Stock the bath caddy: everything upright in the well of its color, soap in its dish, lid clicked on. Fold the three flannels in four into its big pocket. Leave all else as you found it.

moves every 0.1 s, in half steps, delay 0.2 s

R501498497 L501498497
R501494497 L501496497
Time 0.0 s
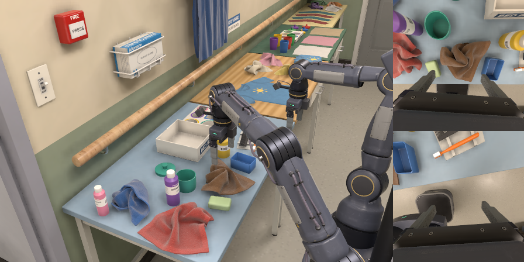C530 R588674550500600500553500585110e649609501 L514674503500600500553500585110e545622432

R501486497e498488501 L501486497e498488501
R499472498e498472501 L501472497e500474500
R501460497e498460501 L501458497e500460500
R501450497e500456500 L501450497e501458502
R501444497e500456500 L499444498e499458503
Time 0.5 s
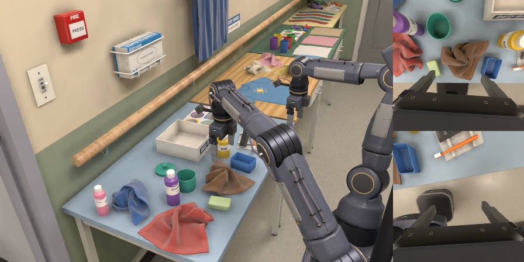C530 R588669550500600500553500585110e649604501 L514669503500600500553500585110e545617432

R499446498e498456501 L499448498e499458503
R499454498e498458501 L501456497e500458500
R501456497e498458501 L501456497e500458500
R501456497e500458500 L501456497e500458500
R501458497e500458500 L501460497e500458500
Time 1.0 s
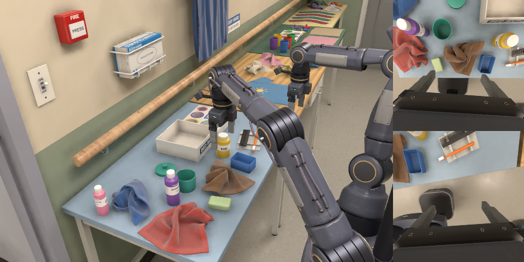C530 R588656550500600500553500585110e649593501 L514656503500600500553500585110e545606432

R499456498e499456503 L501458497e500456500
R500456496e499458503 L501454497e498458501
R500456496e500458500 L501456497e498458501
R501456497e500456500 L499456498e500458500
R502456499e498456501 L499456498e500458500
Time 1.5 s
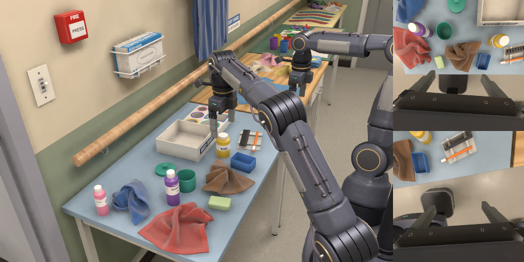C530 R588645550500600500553500585110e649581501 L514645503500600500553500585110e545595432

R501456497e498456501 L501456497e500458500
R500460496e498458501 L501460497e500458500
R501468497e499458503 L501468497e499458498
R501480497e499472503 L501480497e499470498
hold
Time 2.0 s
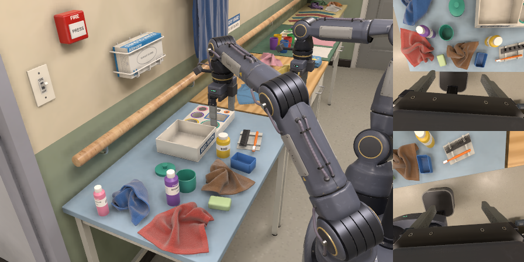C530 R588635550500600500553500585110e649570501 L514635504500600500553500585110e545584432

hold
hold
hold
hold
B504495500
B512486500
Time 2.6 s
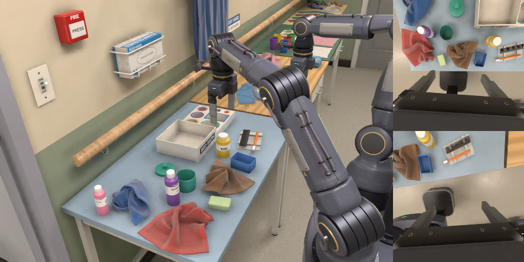C530 R588634550500600500553500585110e649569501 L514634504500600500553500585110e545582432

B522475500
L500502504 B531465500
B537458500
B540454500
B541452500
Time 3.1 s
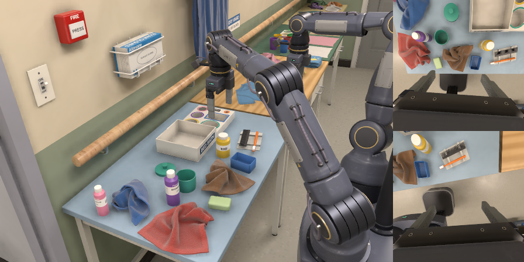C530 R586634565500600500553500585110e646569519 L512634518500600500553500585110e542582450

B539454500
B536458500
B530466500
B522475500
B513486500
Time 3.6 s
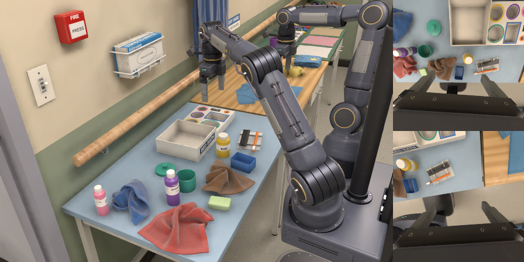C530 R581634596500600500553500585110e642569548 L507634549500600500553500585110e538582479

hold
B501499500
hold
B501498500
B503497500
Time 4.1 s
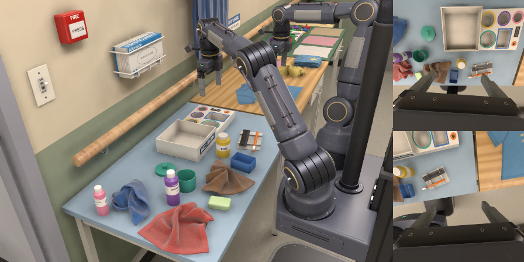C530 R580634602500600500553500585110e641569553 L506634555500600500553500585110e537582484

B504496500
B504495500
B504495500
B504495500
B505494500
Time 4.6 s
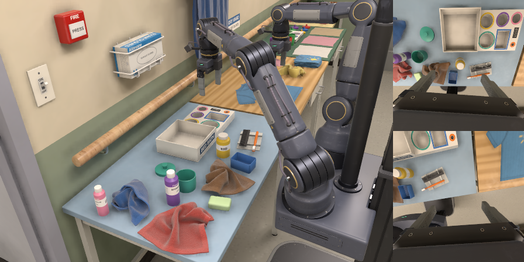C530 R579634605500600500553500585110e640569556 L506634558500600500553500585110e537582487

B506493500
B506493500
B506493500
B507493500
B507492500
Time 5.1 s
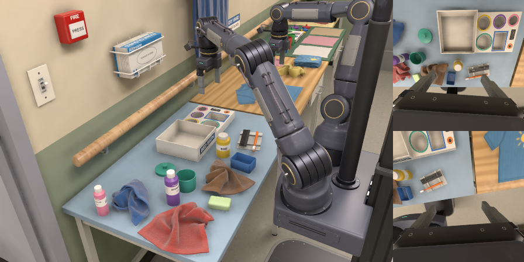C530 R579634609500600500553500585110e640569560 L505634563500600500553500585110e536582491

B507492500
B507491500
B508491500
B508491500
B507492500
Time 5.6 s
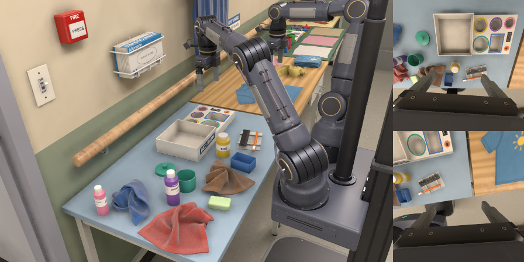C530 R578634614500600500553500585110e639569566 L504634568500600500553500585110e535582497

B507492500
B507492500
B507492500
B507492500
B506492500
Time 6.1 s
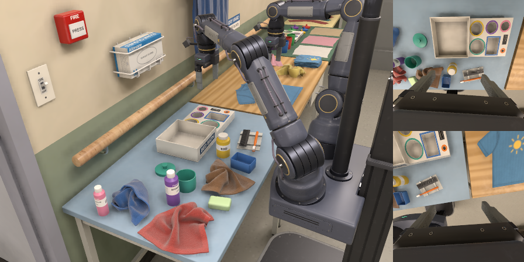C530 R577634620500600500553500585110e638569572 L503634574500600500553500585110e534582502

B506493500
B506494500
B506494500
B505495500
B504495500
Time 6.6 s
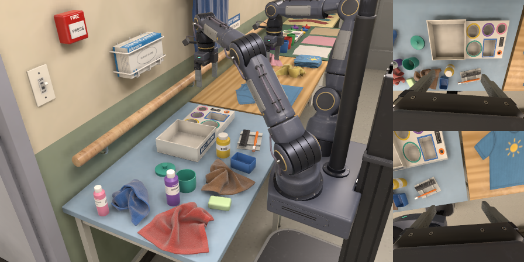C530 R576634625500600500553500585110e637569576 L502634579500600500553500585110e533582507

B503496500
B503496500
B502497500
B502498500
hold
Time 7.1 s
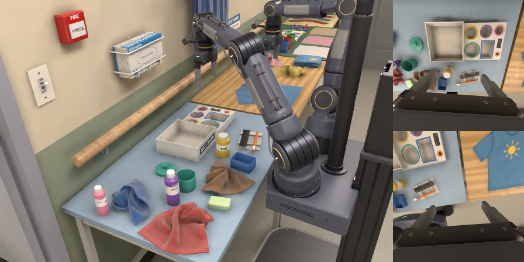C530 R576634628500600500553500585110e637569579 L502634582500600500553500585110e533582510

hold
hold
hold
hold
hold
hold
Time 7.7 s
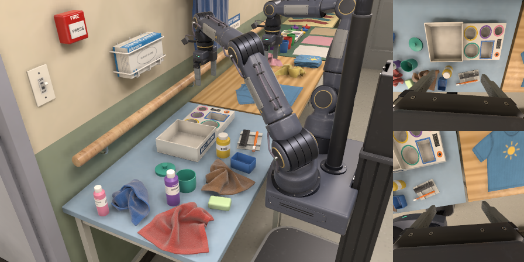C530 R576634628500600500553500585110e637569579 L502634582500600500553500585110e533582510

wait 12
R497504488 L499504487500502500500
R490510476500500500497 L495512476500504500500
R483518457 L489522457500508500500
R477526443 L485528441500510500500
R469534430500500500497 L481538428500512500500
R466538421500500500494 L479544418500514500497
R463540416 L478546414500516500500
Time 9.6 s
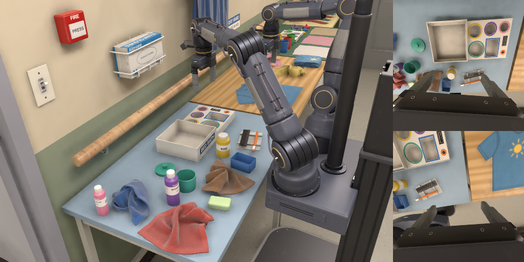C530 R572639619500600500553500585104e638569579 L499639573500600500558500581110e532577500

R463542414 L477546412500516500495
R461542416 L477548412500516500500
R461544416501502502495 L477548412500516500500
R463542416 L477548412500516500500
R464542417500500500497 L476546415500516500500
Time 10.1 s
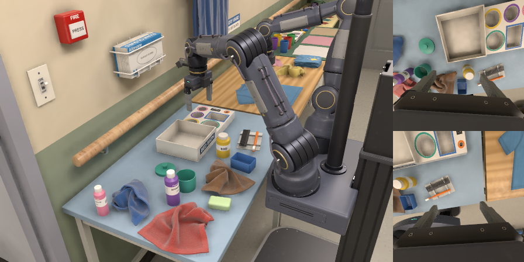C530 R562650598500600500553500585096e634569581 L493652551500600500569500572105e530573483

R464542417498500501500 L476546415500516500500
R461542416498500501497 L477548412500516500497
R463544416 L479548411500516500500
R465544415 L478548414500516500500
R470546415500502500500 L476548415500516500500
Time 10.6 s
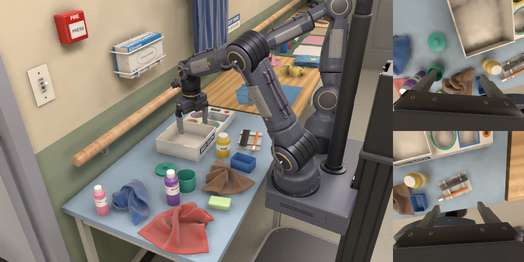C530 R552661577500600500554500584090e620569586 L487665529500600500579500561105e530572471

R470546415500502500495 L479546416500516500500
R471546414 L482540423500514500500
R474546416499502503500 L485534437498512501500
R475548417 L489524457498508501500
R475548417498502501496 L493514473501504502500
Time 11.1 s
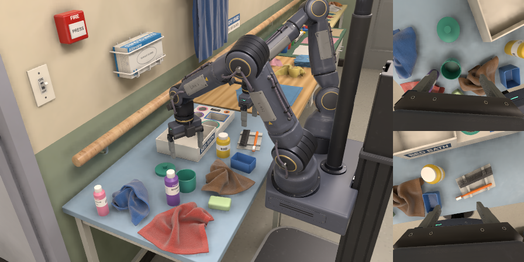C530 R543674555501600501555499584085e599572584 L481677508501600501587499550102e528573464

R476546421 L499506487
R479540428
R484532444501502502500
R489522461
R496512480 L502498499
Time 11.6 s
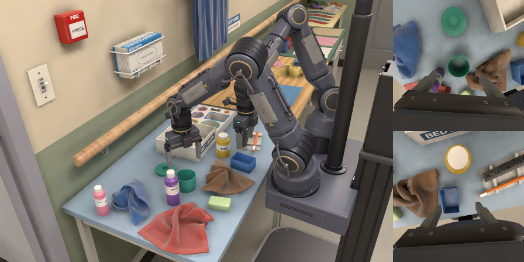C530 R537686535501600500556500583081e580577574 L480680503500600501588500547102e528573463

R499504492
hold
hold
hold
hold
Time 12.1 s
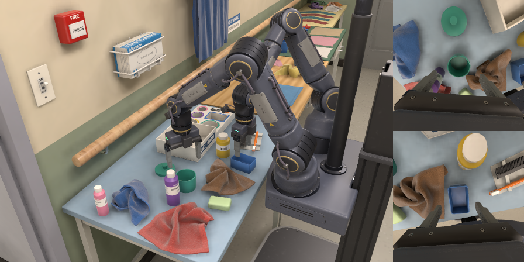C530 R535688531500600500557500582081e577577572 L480680503500600501588500547102e528573463

L503498501
R504498500 L504496500
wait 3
R503502501 L501504502500500500497
R503506501500500500497 L501512502500500500496
R503514501 L503524501
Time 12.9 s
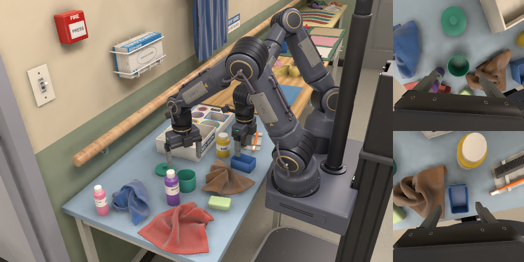C530 R536688531500600500557500582081e577577572 L480680503500600501588500547102e528573463

R502520499 L503534501
R502526499e479514502 L502542499498502501500
R503530501498500501497e477516501 L502546499498502501497
R503530501e480514498 L503548501
R504528500 L503544501
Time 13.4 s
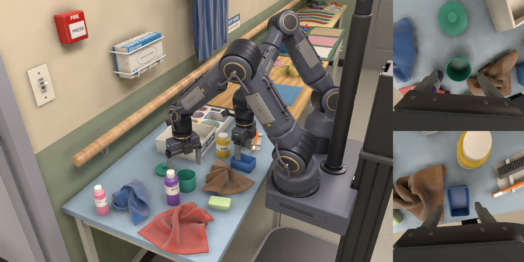C530 R536694531500600500557500582075e573580572 L480689503500600500588500547095e523576467

R502520499 L503534501
R503512501 L503522501
R502506499 L503514501
hold
hold
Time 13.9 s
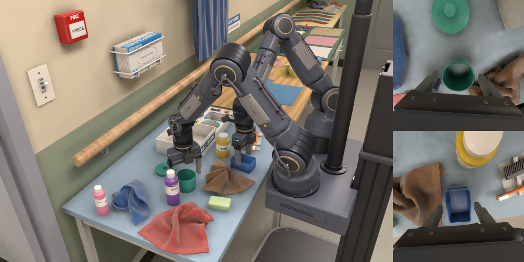C530 R536699531500600500557500582075e570582570 L480698503500600500588500547095e518579470

hold
R503498501500500500497 L500498500500500500497
R501498502500500500497 L500498500500500500497
hold
R502500499 L503498501500500500497
R502500499500500500497
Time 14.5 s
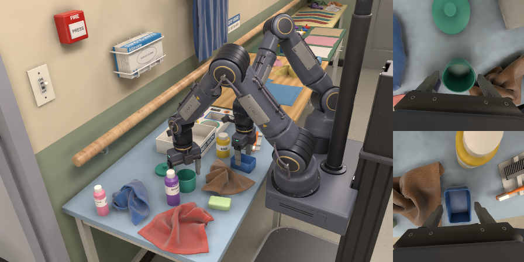C530 R536699531500600500557500582072e570582570 L480698503500600500588500547092e518579470

L503498501500500500497
R503498501500500500497
L502498499500500500497
R503498501500500500497
R502500499 L502498499500500500497
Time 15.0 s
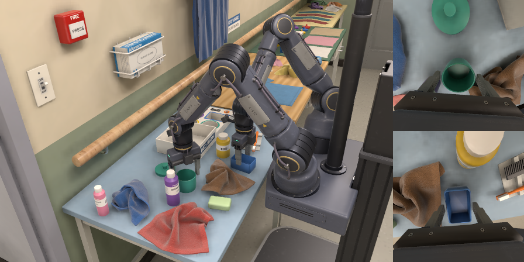C530 R536699531500600500557500582066e570582570 L480698503500600500588500547083e518579470

R502500499500500500497
L503498501500500500497
R503498501500500500497
L503498501501500502497
R502498499501500502497
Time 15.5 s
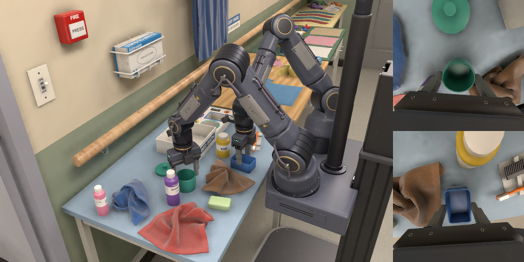C530 R536699531500600500557500582058e570582570 L480698503501600500588500547077e518579470

L502500499500500500497
R502498499500500500497
R501500502500500500497 L502500499498500501497
R503500501500500500497 L503500501498500501497
R503500501500500500497 L502500499500500500497
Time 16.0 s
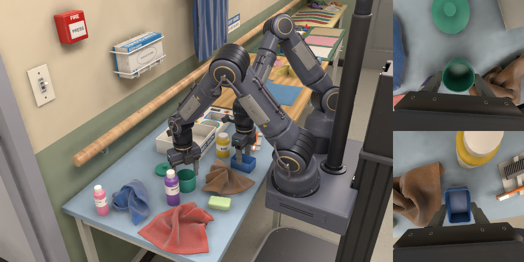C530 R536699531500600500557500582058e570582570 L480698503500600500588500547075e518579470

L502500499500500500497
R502498499500500500497 L502500499500500500497
R502498499500500500497 L503500501500500500497
R502498499500500500497 L503500501500500500497
R503496501500500500497 L503500501500500500497
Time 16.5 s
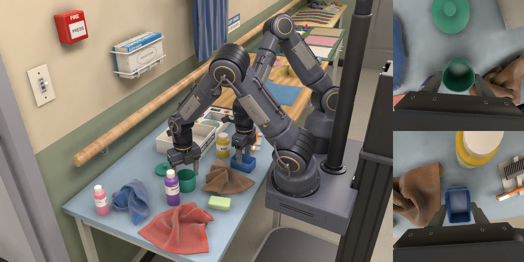C530 R536699531500600500557500582058e570582570 L480698503501600500588500547075e518579470

R503488501500500500497 L503500501500500500497
R503476503500500500497 L503500501501500502497
R505462507499500503497 L502500499500500500497
R508452514501500502497
R512448525500498500497
R519454540500498500497
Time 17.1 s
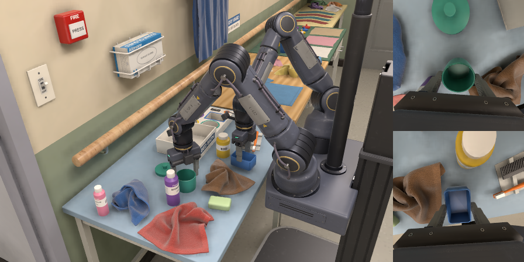C530 R536693532500600500557501582058e576578573 L480698503501600500588499547075e518579470

R525464561500498500500
R530474574500496500500 L503500501500500500497
R533478586 L503500501500500500497
R526484591500496500500
R514488593502496499500
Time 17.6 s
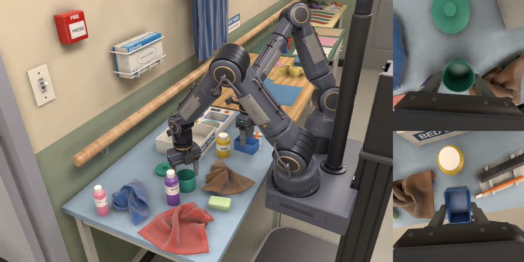C530 R542684546499600499555501584058e592574583 L480698503501600500588500547075e518579470

R498492591502496499500
R481494592500496500500
R468498591500496500500
R457500591501496502500e488520535
R454500588503496501500e482524535
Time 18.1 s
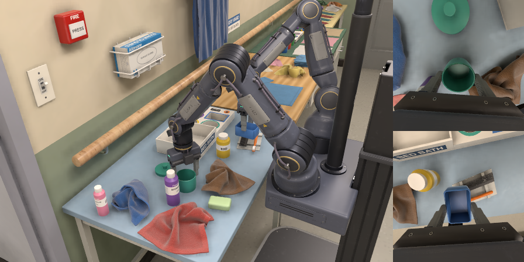C530 R542681570500600499552501586058e600574591 L480698503501600500588500547075e518579470

R454500588502496499500 L500500500500500500497
R454500588500494500500
R454500588
R455500590501496502500
R455502590503496501500 L502500499500500500497
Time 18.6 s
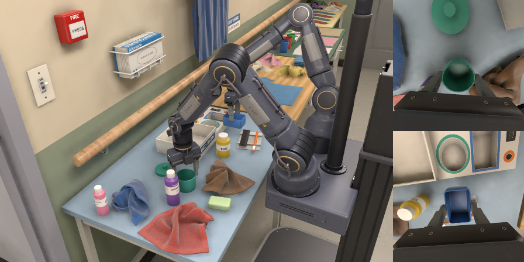C530 R530682593500600499548501588058e595581600 L480698503501600500588500547075e518579470

R457504585503496501500 L502500499501500502497
R457506580
R463508569500496500500
R471514555
R481518538
